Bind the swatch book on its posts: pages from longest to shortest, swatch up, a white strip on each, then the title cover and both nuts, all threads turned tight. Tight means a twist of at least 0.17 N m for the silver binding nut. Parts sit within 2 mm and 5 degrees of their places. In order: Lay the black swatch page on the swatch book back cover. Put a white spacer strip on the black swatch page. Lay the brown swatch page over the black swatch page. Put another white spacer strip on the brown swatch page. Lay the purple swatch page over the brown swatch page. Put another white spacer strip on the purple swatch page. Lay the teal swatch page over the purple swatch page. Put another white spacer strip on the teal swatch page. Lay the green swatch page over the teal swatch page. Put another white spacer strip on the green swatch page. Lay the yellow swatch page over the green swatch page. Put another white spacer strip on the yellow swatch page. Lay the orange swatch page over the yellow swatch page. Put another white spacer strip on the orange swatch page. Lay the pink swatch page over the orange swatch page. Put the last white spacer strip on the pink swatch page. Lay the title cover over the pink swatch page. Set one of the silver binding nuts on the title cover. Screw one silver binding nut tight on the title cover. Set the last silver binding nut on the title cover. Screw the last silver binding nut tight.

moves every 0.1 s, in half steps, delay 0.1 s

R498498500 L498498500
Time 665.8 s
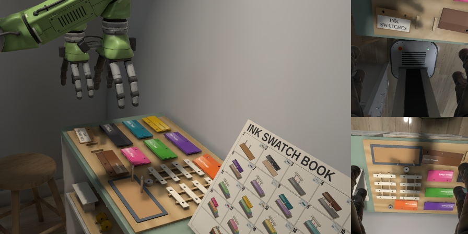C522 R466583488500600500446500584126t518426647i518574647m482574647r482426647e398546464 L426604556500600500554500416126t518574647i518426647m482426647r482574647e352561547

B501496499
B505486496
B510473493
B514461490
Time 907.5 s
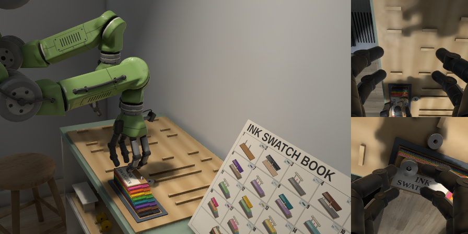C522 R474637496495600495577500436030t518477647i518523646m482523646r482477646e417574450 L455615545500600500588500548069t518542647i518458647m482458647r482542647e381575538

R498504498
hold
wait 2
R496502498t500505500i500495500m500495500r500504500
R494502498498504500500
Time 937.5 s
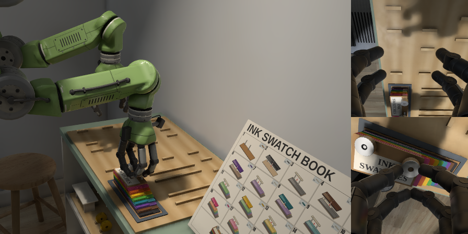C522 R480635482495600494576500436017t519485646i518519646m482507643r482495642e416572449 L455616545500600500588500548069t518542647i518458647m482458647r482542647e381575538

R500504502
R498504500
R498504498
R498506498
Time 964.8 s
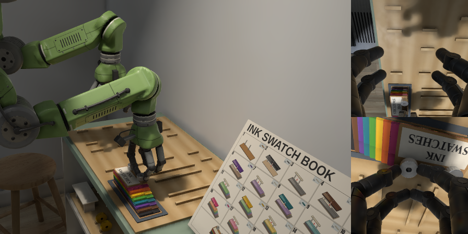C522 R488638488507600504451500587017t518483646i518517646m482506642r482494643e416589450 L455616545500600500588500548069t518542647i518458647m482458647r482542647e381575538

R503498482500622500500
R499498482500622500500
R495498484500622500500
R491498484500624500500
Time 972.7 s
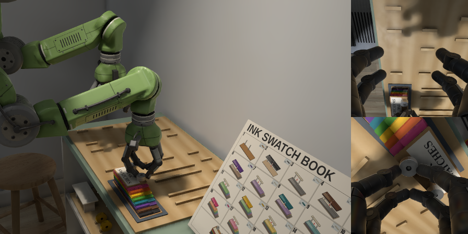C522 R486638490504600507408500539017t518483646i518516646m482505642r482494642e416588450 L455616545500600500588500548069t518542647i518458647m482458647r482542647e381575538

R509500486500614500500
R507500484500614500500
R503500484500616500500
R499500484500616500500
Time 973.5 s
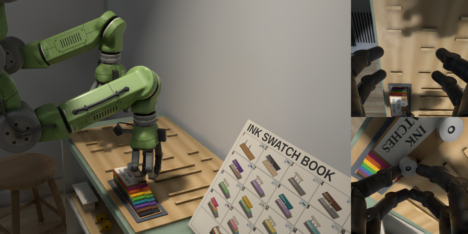C522 R489638483508600497545499589017t518483646i518516646m482505642r482494642e417591450 L455616545500600500588500548069t518542647i518458647m482458647r482542647e381575538

R482500489500614502500
R484500495500586500500
R490500500500542500500
hold
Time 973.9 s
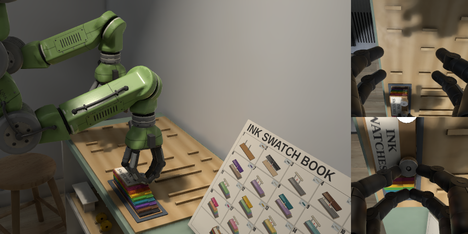C522 R486638481504600493591499541017t517483646i518516646m482505642r482494642e417592450 L455616545500600500588500548069t518542647i518458647m482458647r482542647e381575538

Ri499481492
R498498500500500500500
hold
hold
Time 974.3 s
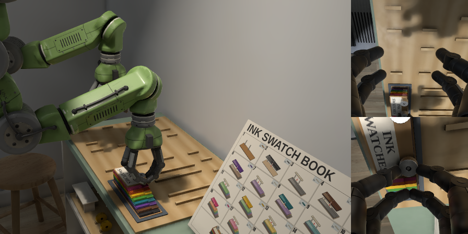C522 R486638481504600492592499539017t518483646i518516646m482505642r482494642e417592450 L455616545500600500588500548069t518542647i518458647m482458647r482542647e381575538

hold
Ri499481492
Rt501508497i499489496m500495498r500505498
Rt500501500i500499500m500499500r500501500
Rt500499500i500501500m500501500r500499500
Rt500498500i500501500m500502500r500498500
Rt500498500i500501500m500502500
Rt500497500i500501500m500503500r500498500
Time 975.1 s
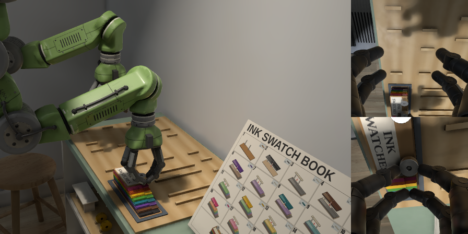C522 R486638481504600493592499539023t518480646i518519647m482508643r482491643e417592450 L455616545500600500588500548069t518542647i518458647m482458647r482542647e381575538

Ri500502499r500497500
Rt500500499i500502499m500502500
Rt500501500
Ri500501500m500507502r500494502
R500498502500486500500t500499501m500509503r500492503
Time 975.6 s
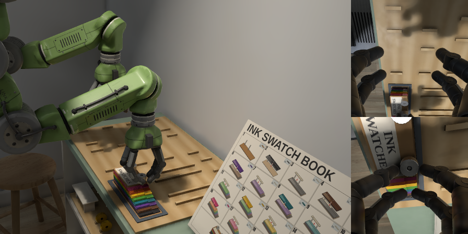C522 R486638481504600493592499539026t518479646i518521646m482511643r482488643e417592450 L455616545500600500588500548069t518542647i518458647m482458647r482542647e381575538

R502498506500460500500m500509503r500492503
R506496508500432500500m500507502r500494502
R508496510500408500500r500496501
R507496514500392500500t501500500
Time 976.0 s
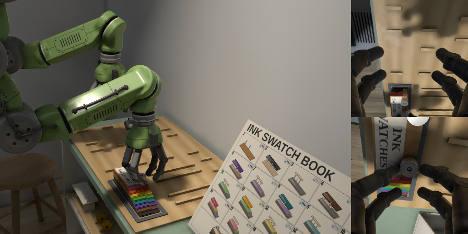C522 R487638482506600495566500575027t518478647i518521646m482520646r482480646e417591450 L455616545500600500588500548069t518542647i518458647m482458647r482542647e381575538

R507498516500386500500
R503498516500386500500
R499498516500386500500
R495500516500386500500
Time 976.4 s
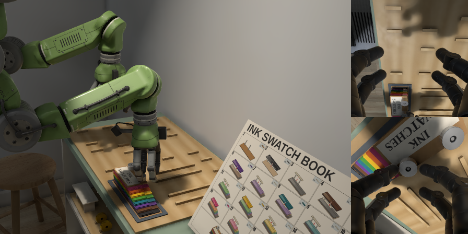C522 R488637486508600501491500600027t519478647i518521646m482521646r482479646e417590450 L455616545500600500588500548069t518542647i518458647m482458647r482542647e381575538

R491498516500386498500
R487498514500386498500
R486500511500386500500
R486500509500386500500
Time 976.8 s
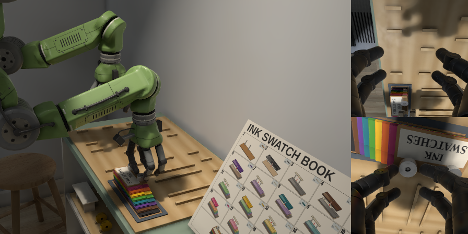C522 R487637489505600506421500561027t519478647i518521646m482521646r482479646e416589450 L455616545500600500588500548069t518542647i518458647m482458647r482542647e381575538

R482500507500386500500
R482498503500386500500
R480498499500384500500
R480498495500386500500
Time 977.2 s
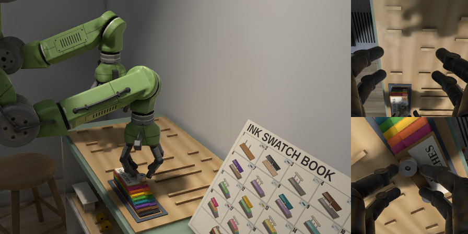C522 R483637490499600508401500484027t519478647i518521646m482521646r482479646e416587450 L455616545500600500588500548069t518542647i518458647m482458647r482542647e381575538

R482498491500386500500
R484500489500386498500
R487500485500386500500
R491500484500386500500
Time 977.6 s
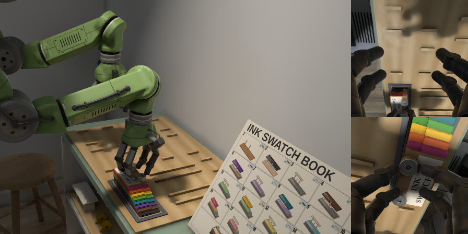C522 R480638488494600505444500417027t519478647i518521646m482521646r482479646e416584449 L455616545500600500588500548069t518542647i518458647m482458647r482542647e381575538

R495498482500386500500
R497500482500386498500
R499500482500386500500
R503502482498384500500
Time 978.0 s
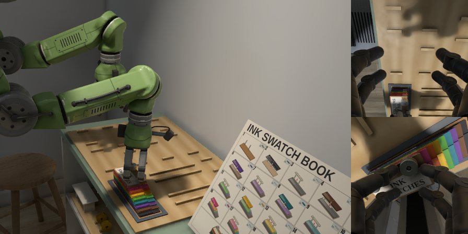C522 R479638484492600499523500403027t519478647i518521646m482521646r482479646e416580449 L455616545500600500588500548069t518542647i518458647m482458647r482542647e381575538

R507502484500384500500
R508500488500406500500
R502500494500450500500
R500498498
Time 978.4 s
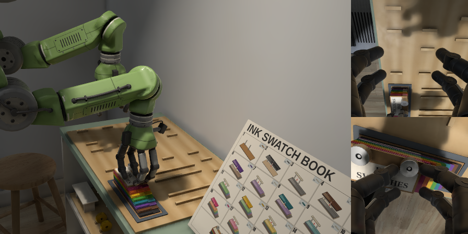C522 R481638482495600494576500435027t519478647i518521646m482521646r482479646e416578449 L455616545500600500588500548069t518542647i518458647m482458647r482542647e381575538

R498498500
hold
Rt500506499i500496500m500496500r500504500
Rt500511499i500490500m500490500r500510500
R498500500t500504499i500496499m500495499r500505499
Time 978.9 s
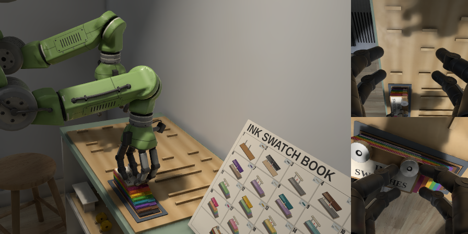C522 R481638482495600494576500435022t519481647i518520646m482520646r482480646e416578449 L455616545500600500588500548069t518542647i518458647m482458647r482542647e381575538

Rt500511495i500483493m500484493r500516493
R498502500500506498500t500522489i500468483m500472484r500528484
R496502502500518498500t500528484i500460475m500466478r500534478
R496500504500532500500i500461477m500475484r500525484
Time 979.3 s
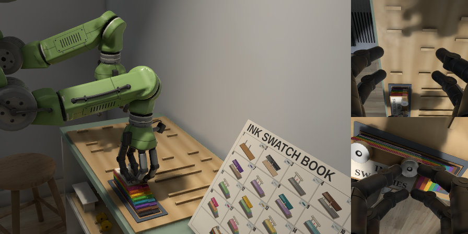C522 R481638482495600494574500433017t519484646i518517646m482505641r482495641e416578449 L455616545500600500588500548069t518542647i518458647m482458647r482542647e381575538

R494500506500544500500t500529485i500460476m500474484r500526484
R494498506500552500500
R494498508500554500500t500528485
R496500508500556500500
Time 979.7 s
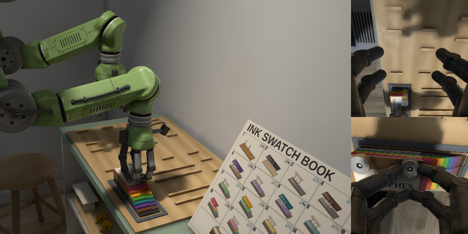C522 R480638483493600496549500413016t519485646i518517646m482505641r482495641e416580449 L455616545500600500588500548069t518542647i518458647m482458647r482542647e381575538

R496500508500554500500
R496498508500554500500
R498498508500554500500
R498500508502554500500
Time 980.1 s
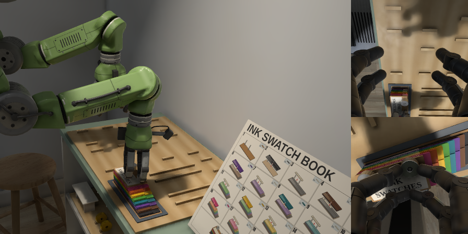C522 R479638485492600499512500401016t519485645i518517646m482505641r482495641e416581450 L455616545500600500588500548069t518542647i518458647m482458647r482542647e381575538

R500498508502554500500
R500498506500554500500
R500500506500556500500
R502500508500556500500
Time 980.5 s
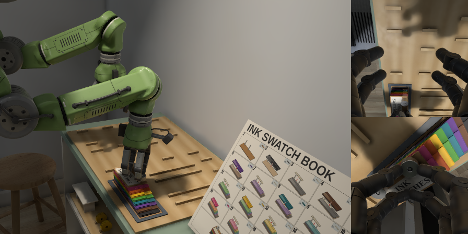C522 R479638487492600502473500404016t519485645i518517646m482505641r482495641e416583450 L455616545500600500588500548069t518542647i518458647m482458647r482542647e381575538

R502498508500554500500
R502498506500554500500
R502498506500554498500
R504500506500554500500
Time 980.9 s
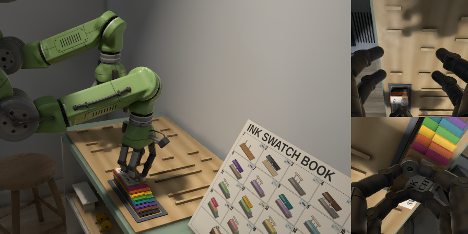C522 R480638489494600505438500422016t519485645i518517646m482505641r482495641e416585450 L455616545500600500588500548069t518542647i518458647m482458647r482542647e381575538

R504500504500556500500
R504500504500556500500
R504498504500554500500
R504498502500554500500
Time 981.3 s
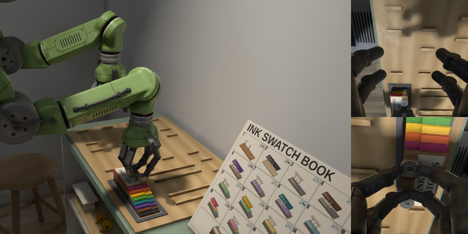C522 R482638490496600507412500452016t519485646i518517646m482505641r482495641e416586450 L455616545500600500588500548069t518542647i518458647m482458647r482542647e381575538

R506500502500554500500
R506500502500556500500
R506500500500556500500
R506498500500556500500
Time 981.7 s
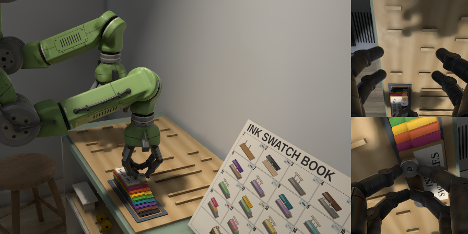C522 R484638490499600508401500489016t518485646i518517646m482505641r482495641e417588450 L455616545500600500588500548069t518542647i518458647m482458647r482542647e381575538

R504498498500554500500
R504498498500550500500
R504500498500544500500
R502500500500532498500
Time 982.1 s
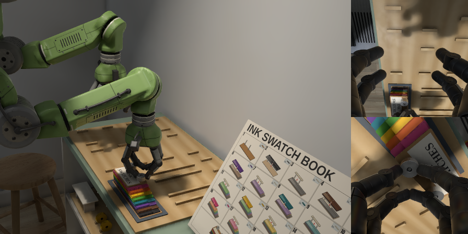C522 R485638490502600508403500525016t518485646i518517646m482505641r482495641e417589450 L455616545500600500588500548069t518542647i518458647m482458647r482542647e381575538

hold
R496498500500504500500
hold
hold
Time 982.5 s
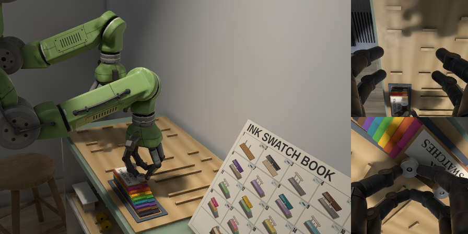C522 R486638490503600507406501535016t518485646i518517646m482505641r482495641e417589450 L455616545500600500588500548069t518542647i518458647m482458647r482542647e381575538

hold
R498500500500514500500
R500498498500528500500
R502498498500536500500
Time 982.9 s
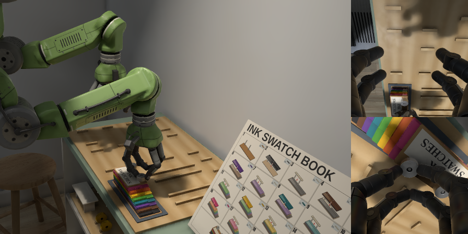C522 R486638490504600507410501544016t518485646i518517646m482505641r482495641e417589450 L455616545500600500588500548069t518542647i518458647m482458647r482542647e381575538

R502498498500536500500
R502500498500536500500
R500498496500536500500
R500498496500536500500
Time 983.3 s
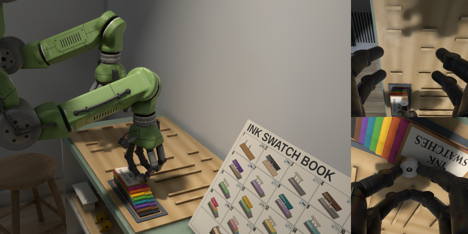C522 R487638489505600506424500565016t518485646i518517646m482505641r482495641e417590450 L455616545500600500588500548069t518542647i518458647m482458647r482542647e381575538

R500498496500534500500
R500500498500522500500
hold
hold
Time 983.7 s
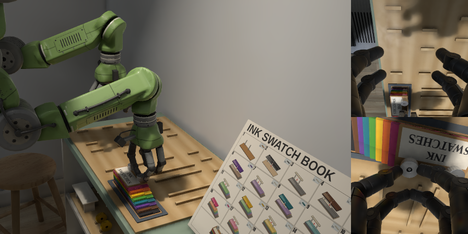C522 R488639489506600505435500576016t518485646i518517645m482505641r482495641e417590450 L455616545500600500588500548069t518542647i518458647m482458647r482542647e381575538

Ri499460476m500474483r500526483
R496498500500504500500i499460476
R498498500500512500500i498460476
R498498498500522500500i498460476
R500498496502528500500i498460476
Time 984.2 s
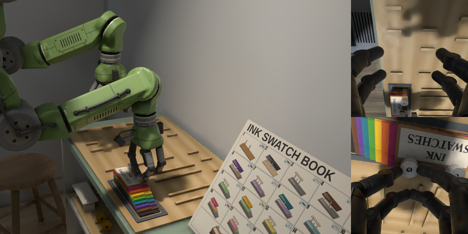C522 R488639488506600504440500580016t517484646i518517645m482505641r482495641e417590450 L455616545500600500588500548069t518542647i518458647m482458647r482542647e381575538

R500498496502530500500i498460476
R500498496500530498500i498460476
R498498498498528498500i498460476
R498498498500518500500i498460476
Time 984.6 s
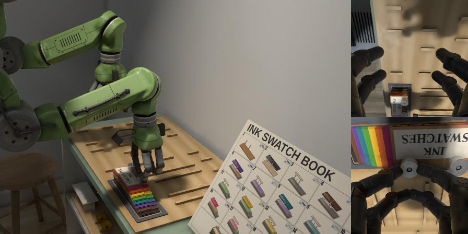C522 R488639488508600503457501590016t517484646i518517646m482505641r482495641e417590450 L455616545500600500588500548069t518542647i518458647m482458647r482542647e381575538

Ri498460476
Ri498460476
Ri497460476
R498498500500504500500i497460476
R498498500500512500500i497460476
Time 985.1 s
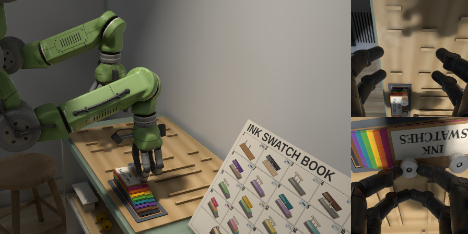C522 R488639487508600503459500591016t517484646i518517646m482505641r482495641e417590450 L455616545500600500588500548069t518542647i518458647m482458647r482542647e381575538

R498498498500522500500i497460476
R498498496500526500500i497460476
R498498496500526500500i497460476
Ri497460476
